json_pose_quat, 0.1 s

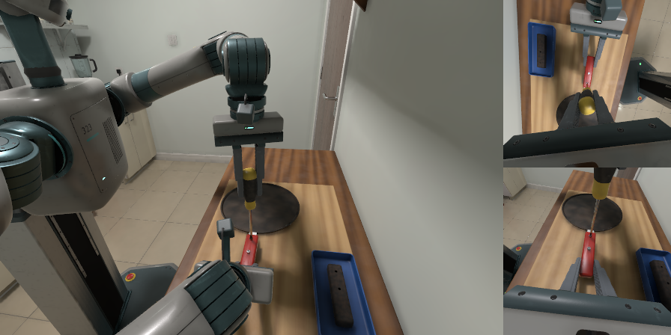R 474 -276 50, 18 68 -71, 96 -26 0, 30. L 496 -197 210, 0 0 -100, -100 -2 0, 29. Base. Camera 455 -623 505, 9 87 -49, 99 -12 -2
{"right": {"position": [0.474, -0.276, 0.050], "rotation": [0.232, -0.735, -0.560, -0.303], "gripper": 0.030}, "left": {"position": [0.496, -0.197, 0.210], "rotation": [0.001, 0.715, -0.699, 0.001], "gripper": 0.029}, "base": [0.000, 0.000, 0.000]}

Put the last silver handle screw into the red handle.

{"right": {"position": [0.474, -0.276, 0.049], "gripper": 0.019}, "left": {"position": [0.496, -0.197, 0.207], "rotation": [-0.003, 0.479, -0.878, 0.001], "gripper": 0.000}}
